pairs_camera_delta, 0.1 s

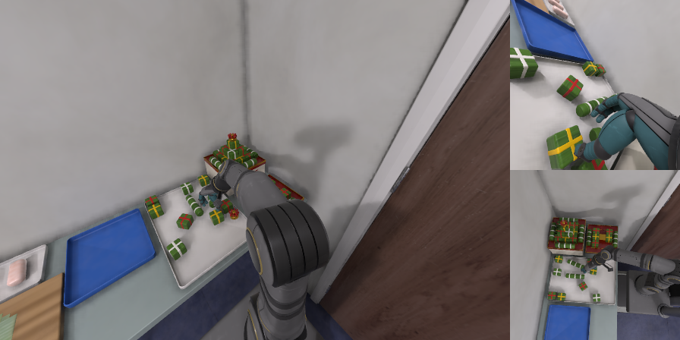R -166 136 644, 1 80 60, -90 -25 35, 49, tips 13 8 104, 18 70 105, 3 69 105. Base. Camera 560, 0 -80 -59

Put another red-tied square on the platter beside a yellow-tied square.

position x=-62 y=+16 z=-20 rotation rx=+0.0 ry=-7.1 rz=-4.7 grip=-1 thumb thumb_x=+0 thumb_y=+0 thumb_z=+0 index index_x=+0 index_y=+0 index_z=+0 middle middle_x=+0 middle_y=+0 middle_z=+0 | base forward=+0 left=+0 turn_left=+0.0
